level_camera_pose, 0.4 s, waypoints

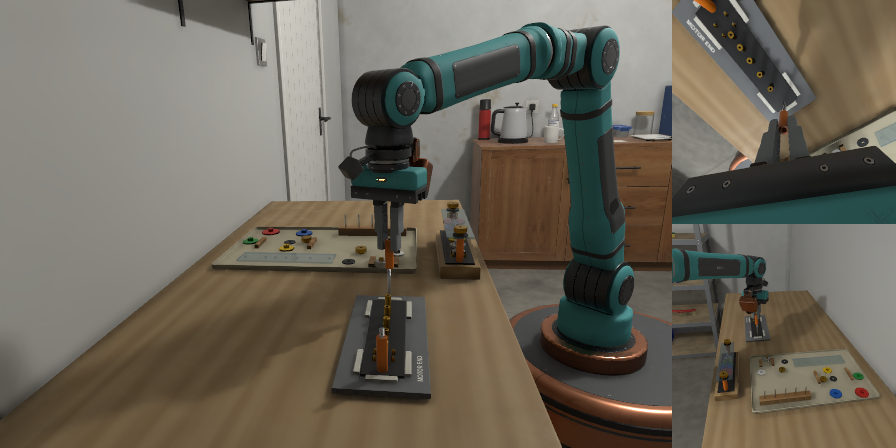R 75 238 713, 0 100 0, -85 0 53, 12. Camera 1160, -1 27 96, 100 5 0
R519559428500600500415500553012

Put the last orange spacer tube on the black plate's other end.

R519562428500600500415500553000
